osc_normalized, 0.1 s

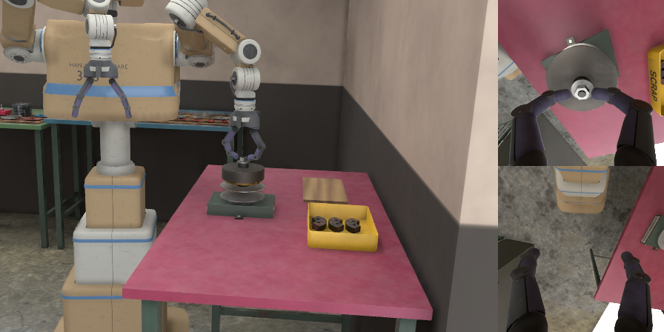R 284 7 280, 0 0 -100, 0 100 0, 126, tips 0 -74 146, 0 74 147. L 305 407 151, 0 -1 -100, 52 85 0, 29, tips 0 23 130, 0 -22 131. Base. Camera 1871 270 513, -97 10 -23, 9 100 3

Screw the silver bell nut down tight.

[0.000, 0.000, 0.000, 0.000, 0.000, 0.000, -1.00, 0.000, 0.000, 0.000, 0.000, 0.000, 0.000, 0.003, -0.001, 0.003, 0.009, 0.008, 0.319, 0.54, 0.000, 0.000, 0.000, 0.000, 0.000, 0.000, 0.000, 0.000, 0.000]
